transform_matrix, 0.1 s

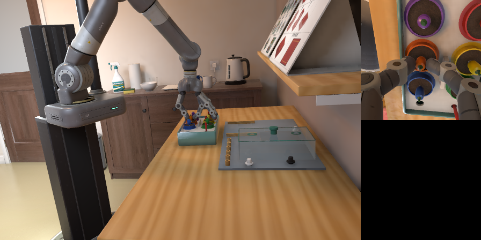R 315 399 93, -5 -4 -100, 85 53 -6, 13, tips 0 -19 176, 30 110 168, 0 17 178, -30 110 168. Base. Camera 1184 -564 422, -67 69 -26, 73 68 -9
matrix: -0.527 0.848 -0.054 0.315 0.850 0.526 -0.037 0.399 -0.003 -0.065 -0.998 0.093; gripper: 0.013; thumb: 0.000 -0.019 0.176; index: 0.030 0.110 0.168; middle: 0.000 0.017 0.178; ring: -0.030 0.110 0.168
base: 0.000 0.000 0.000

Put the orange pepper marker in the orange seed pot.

gripper: 0.015; thumb: 0.000 -0.021 0.176; index: 0.030 0.111 0.168; middle: 0.000 0.018 0.178; ring: -0.030 0.110 0.167
